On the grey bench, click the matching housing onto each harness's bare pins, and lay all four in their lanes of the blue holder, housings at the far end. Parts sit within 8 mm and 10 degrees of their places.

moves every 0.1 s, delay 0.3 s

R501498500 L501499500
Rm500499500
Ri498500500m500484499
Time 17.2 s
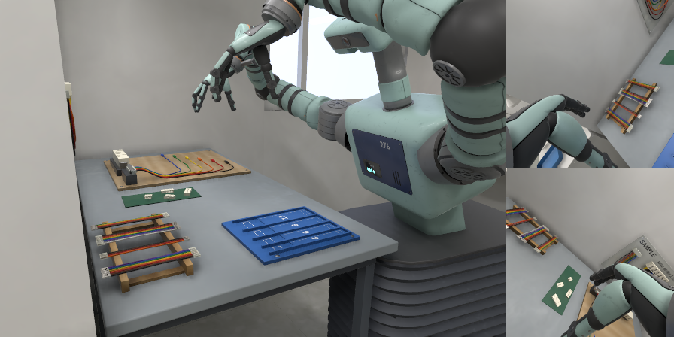C515 R474523496500600500405500469081t513490603i518589604m503590605e514511568 L497509400500600500595500530081t513510603i518411604m503410605e560492351

Ri496500500m500463488 L502498500
Ri496500500m501453468
Ri497500500m502464463
Rm501484473
Rm501496488
Rm500499494
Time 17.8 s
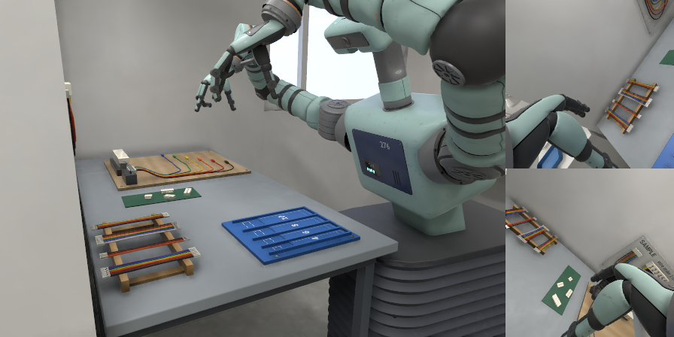C515 R474523496500600500405500469062t513490603i514589604m504541578e514511568 L497509401500600500595500530081t513510603i518411604m503410605e560492351

Rm500500496
R503495500m500500497 L502495500e502495501
R504487500500500501500e504487500 L504486500500500501500e509483503
R504478501e506478500 L505477501e513474504
R504472501500500501500e505475499 L505473501500500501500e512470506
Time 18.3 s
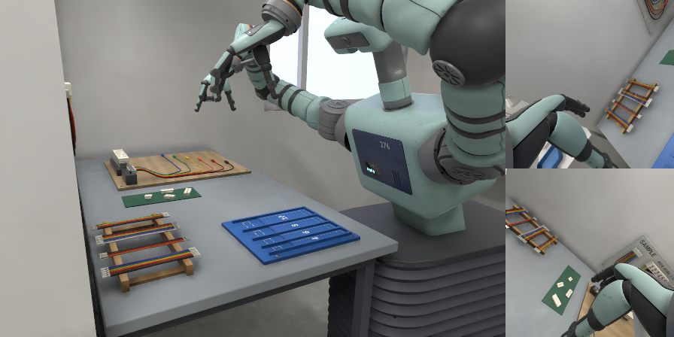C515 R475523496500600500405500469061t513489603i513589604m505537563e514511569 L497508400500600500595500531081t513510603i518411604m503410605e561491351

R503473500e504474498 L503473500e509471506
R501477499e504476498 L501478499e507475505
R499481499e504479499 L499482499e505478504
R499483499e503480499 L499483499e504479504
R500481499e504478499 L500481500e505478504
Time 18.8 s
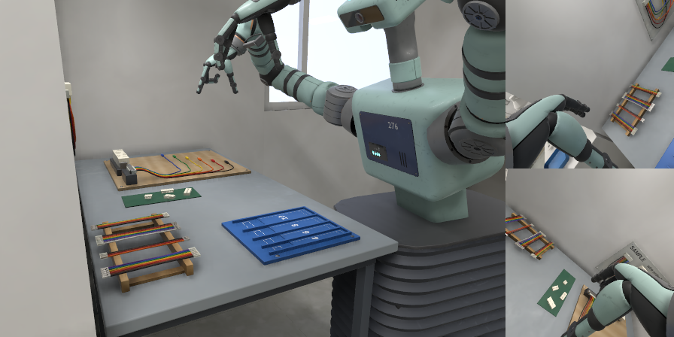C515 R476510496499600500405499469061t513489603i513589604m505537563e517500569 L499495401499600500595501530081t513510603i518411604m503410605e567477353

R501482499500500500500e504479499 L500483499e504479504
R500488499e503481499 L499488499500500500500e502482503
R499496499500500499500e501489499 L499497499500500499500e500490501
R499500499 L499501499
hold
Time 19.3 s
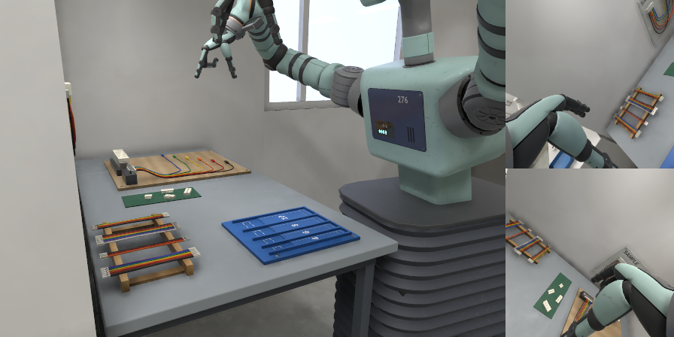C515 R475501496500600500405500469061t513489603i513589604m505537563e521485569 L497486401499600500595501530081t513510603i518411604m503410605e571462356

hold
hold
hold
B499499507
B499498519
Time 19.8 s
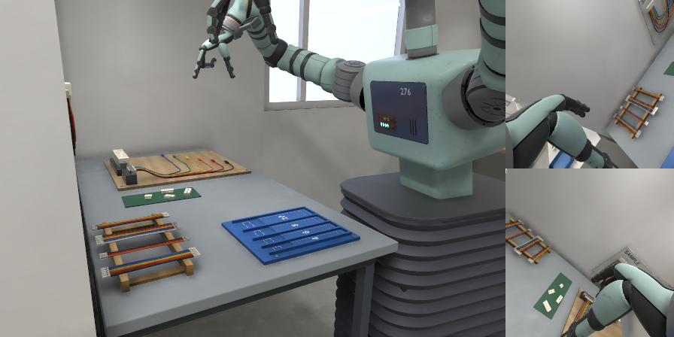C515 R474502496501600500405501469061t513489603i513589604m505537563e521484569 L496487400501600500595500530081t513510603i518411604m503410605e571462356

B498496533
L501499499 B497494546
B496493557
B496493565
B495492569
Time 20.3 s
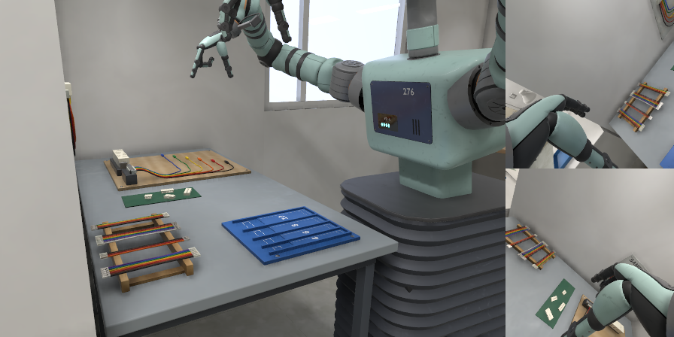C515 R473501484501600500408500460061t513489603i513589604m505537563e512484562 L504487392500600500592500539081t513510603i518411604m503410605e582462355

B495491570
B496491569
B496492564
B496494556
B497495546
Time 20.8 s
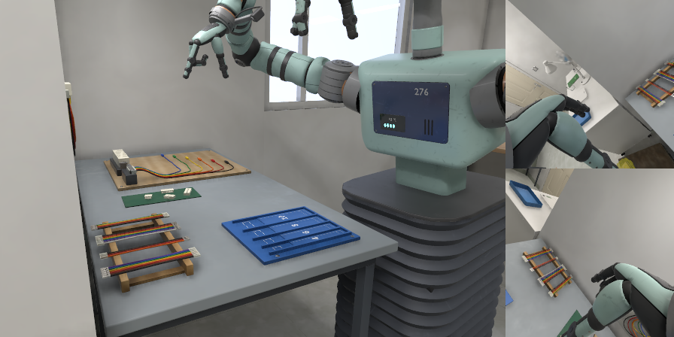C515 R474501453500600500422500438061t513489603i513589604m505537563e492484537 L529487371500600500579500562081t513510603i518411604m503410605e614462356

B498496534
B499498520
hold
hold
hold
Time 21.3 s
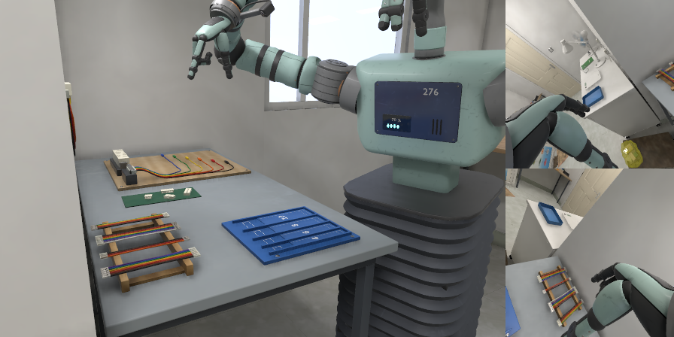C515 R479501434500600500432500426061t513489603i513589604m505537563e483484521 L546487362500600500568500574081t513510603i518411604m503410605e632462360

hold
hold
R495508500500492500500t500502500i500499500 L513499504
R486519499500483500500t500507501i500494501 L525499508
R478529499500480500500t500510499i500489496 L530498510
R473537498500480500500t500512494i500485489 L532498510
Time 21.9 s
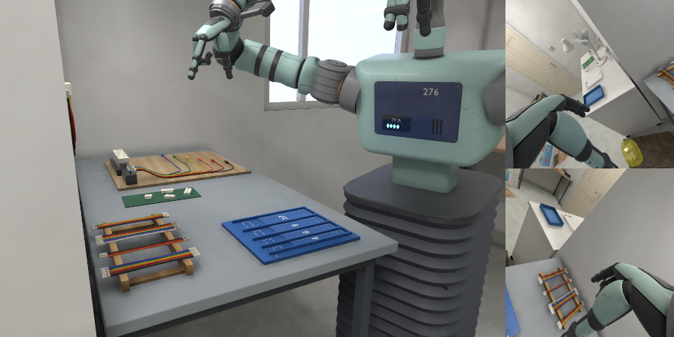C515 R479501434500600500432500426061t513489603i513589604m505537563e483484521 L546487362500600500568500574081t513510603i518411604m503410605e632462360

R470541497499480501500t500513487i500487487 L533498510
R470541497499480501500t500510488i500490491 L533498510
R471541498500481501500t500510492i501490496 L531499510
R471541498500481501500t501510497i501492499 L527499509
R472542498500480501500t500503499i500496499 L517498505
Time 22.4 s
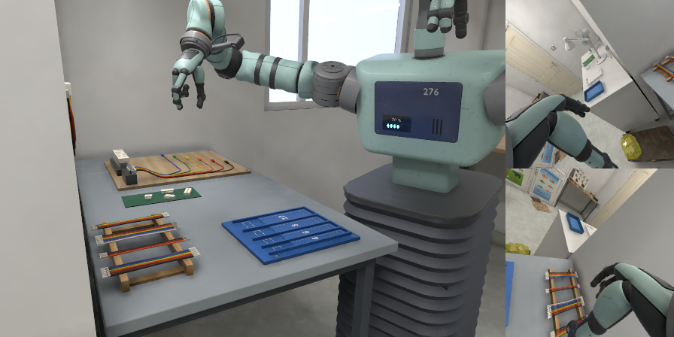C515 R464522433501600500466500406034t513507596i513569593m505537563e482497525 L563487368500600499568501573081t513510603i518411604m503410605e649462361

R472542498500480501500t500508498i501492497m500500498
R471542497500480501500t500502499i500499500m501500500
R472543497500480501500m500500501
R474543498500480501500i500500501m500500501
R477541498500480502500t500505499i501493498m500500498
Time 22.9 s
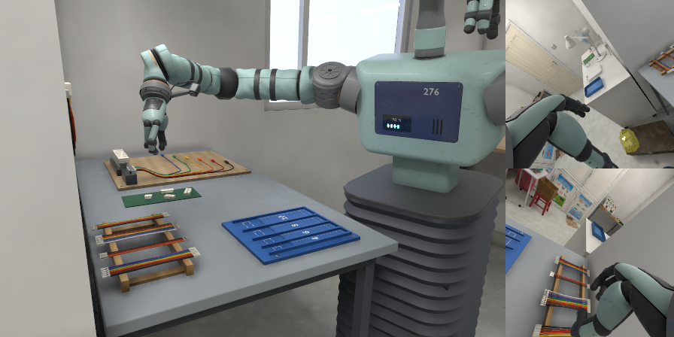C515 R448546431501600500503500400017t513518590i514558590m505537562e479513516 L572487370500600500568500573081t513510603i518411604m503410605e656462362

R484534498500480502500t500501501i500501501m500500499
R492525498500482501500m500500501
R498511499500489501500m500500501
R501501500501496502500
hold
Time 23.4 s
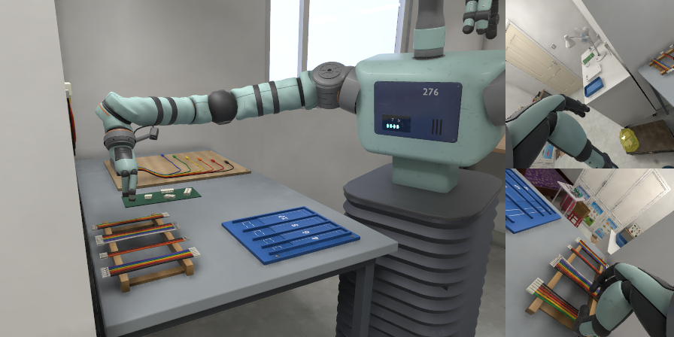C515 R435569430501600499540499408014t514520590i514557591m505537561e480524494 L572487370500600500568500574081t513510603i518411604m503410605e656462362

hold
hold
hold
R502497500 L502498500
R503495500
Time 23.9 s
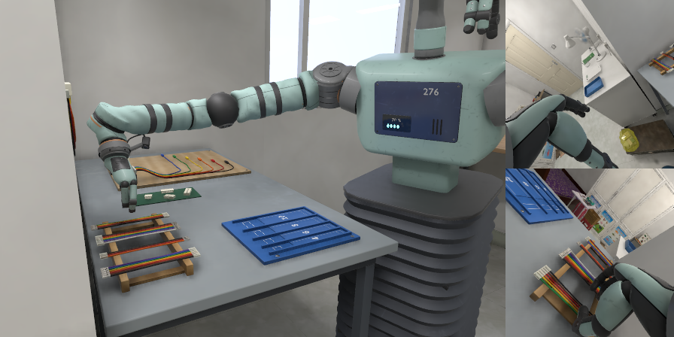C515 R434571430500600500546500411017t514519591i514560592m505537562e480524492 L572487371500600500568500574081t513510603i518411604m503410605e656462362

hold
L502498501
hold
hold
R502510501
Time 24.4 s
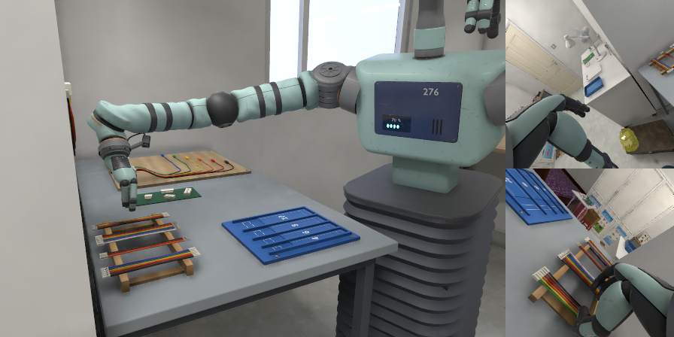C515 R435570430500600500546500411017t514519591i514560592m505537562e480524492 L572487370500600500568500574081t513510603i518411604m503410605e656462362

R502520501
R501518501
R501511501
R502505501
R502500501500500500500
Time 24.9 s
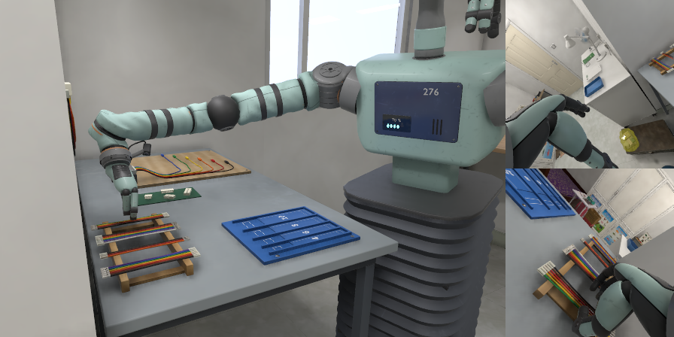C515 R434577430500600500546500411017t514519591i514560592m505537562e481526490 L572486370500600500568500574081t513510603i518411604m503410605e656462362

hold
hold
Rt500503500i500497500
Rt501505500i501494500
hold
Ri501494500
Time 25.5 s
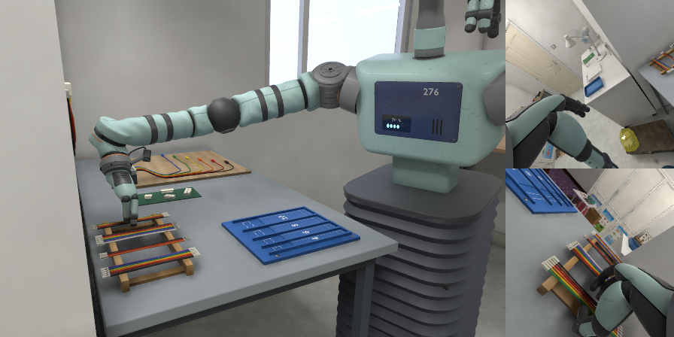C515 R434579430500600500546500411016t514519591i514560592m505537562e481527489 L572486370500600500568500574081t513510603i518411604m503410605e656462362

Ri500494500
Rt500502500i500494500
Rt500499499i500499499
Rt500501498i501498498m500500498
R502498501m500500497
